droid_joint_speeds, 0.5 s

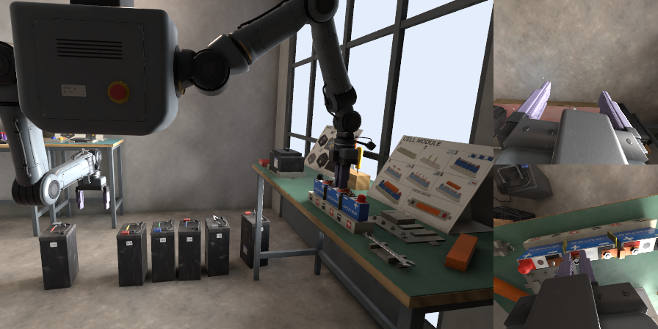R joints -6 130 -65 107 -14 24 2, 170 -679 938, 0 0 -100, 99 15 0, 16. L joints 4 1 0 97 5 -100 -5, 454 259 751, 0 0 -100, 0 -100 0, 94. Torso joints 419. Base. Camera -770 -295 1175, 98 -7 -19, -6 -100 3

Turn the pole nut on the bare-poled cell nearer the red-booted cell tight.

[0.00, 0.00, 0.00, 0.00, 0.00, 0.00, 0.00, 1.00, 0.00, 0.00, 0.00, 0.00, 0.00, 0.00, 0.00, 0.00, 0.000, 0.000, 0.000, 0.000]
